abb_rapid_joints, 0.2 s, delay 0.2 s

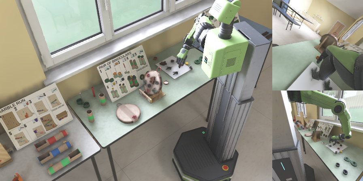R joints -64 57 57 65 28, 32 -505 88, 19 13 -97, 79 56 23, 22, tips 15 21 125, 15 72 125, 7 44 74, -10 40 66. Torso joints 780. Base. Camera 812 1015 1480, -17 -69 -70, -95 30 -6
MoveAbsJ [-64.5,56.6,57.0,65.3,27.7], vmax, fine, tool0;
g_MoveTo 21.6;
Set_thumb [14.8,21.2,124.6];
Set_index [15.2,72.1,125.4];
Set_middle [6.5,43.5,73.9];
Set_ring [-9.9,40.1,65.6];
Set_torso [780.1];
Set_base [0.0,0.0,0.0];

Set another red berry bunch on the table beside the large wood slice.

MoveAbsJ [-63.1,56.9,44.8,65.1,28.0], vmax, fine, tool0;
g_MoveTo 21.4;
Set_thumb [14.7,20.9,124.7];
Set_index [14.6,72.5,125.8];
Set_middle [6.5,43.6,74.1];
Set_base [0.3,0.0,0.0];
